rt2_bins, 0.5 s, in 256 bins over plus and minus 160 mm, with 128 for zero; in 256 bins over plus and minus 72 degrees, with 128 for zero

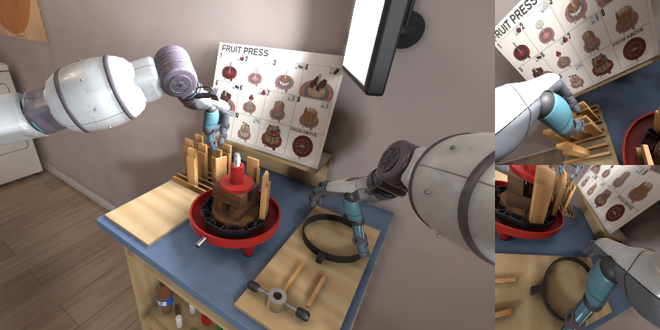R 833 -96 47, 0 0 -100, 51 86 0, 119, tips 22 -38 136, 30 153 137, 6 153 138. L 806 280 167, 8 1 -100, -97 -23 -8, 8, tips 22 -37 153, 24 -78 155, 8 -54 93. Base. Camera 273 -244 489, 70 54 -47, 63 -78 5

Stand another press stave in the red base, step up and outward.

0 128 128 128 128 128 128 0 128 128 128 128 128 128 128 128 128 128 128 113 128 128 128 237 128 128 128 128 128 128 128 128 128 128 128 128
